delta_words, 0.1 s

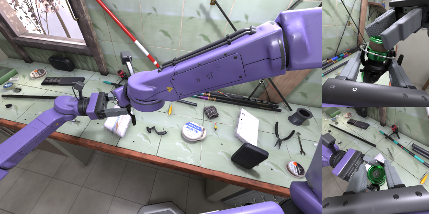R -131 345 353, -49 61 62, 78 0 63, 41. L -135 404 349, 100 -1 9, 9 -1 -100, 62. Base. Head -9 50. Camera 656, 0 77 64, 100 0 0

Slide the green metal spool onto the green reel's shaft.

R right 1 down 4 near 1 tipaway 0 close 5 L right 0 tipaway 0 close 10 B500500500
